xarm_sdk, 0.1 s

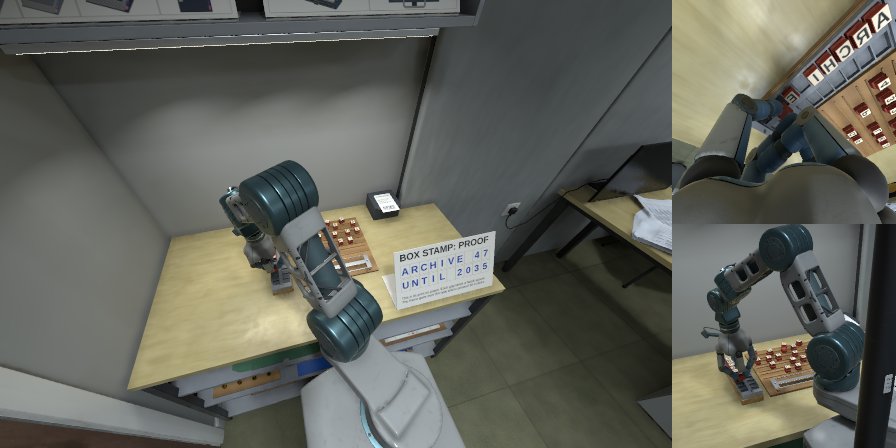R 528 235 74, 0 -13 -99, 1 -99 13, 13, tips 0 -15 157, -23 0 97, 0 17 159, 15 0 129. Base. Camera 18 143 753, 68 -17 -71, -24 -97 0
arm.set_servo_cartesian([528.1, 235.2, 74.1, 172.7, -0.2, 0.8])
arm.set_gripper_position(71)
arm.move_thumb(0.0, -15.4, 157.2)
arm.move_index(-22.8, 0.0, 96.8)
arm.move_middle(0.0, 17.1, 158.8)
arm.move_ring(14.9, 0.0, 128.5)
base.move(0.0, 0.0, 0.0)

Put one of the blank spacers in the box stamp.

arm.set_servo_cartesian([527.5, 237.0, 62.2, 170.3, 0.0, 0.8])
arm.set_gripper_position(0)
arm.move_thumb(0.0, -8.9, 154.6)
arm.move_index(-23.5, 0.0, 98.4)
arm.move_middle(0.0, 6.9, 154.1)
arm.move_ring(18.1, 0.0, 125.5)
